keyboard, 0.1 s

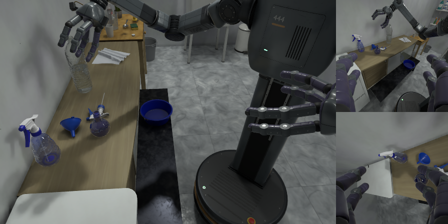R -329 374 764, -42 69 -59, 1 66 75, 115, tips 22 -67 176, 22 67 176, -22 67 176, -22 -67 176. L 249 337 431, -68 32 66, 68 -8 73, 151, tips 22 88 176, 22 -88 176, -22 -88 176, -22 88 176. Camera 1616, 0 66 75, 100 0 0

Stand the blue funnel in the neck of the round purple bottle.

R> a4 f10 s3 e3 l3 x1
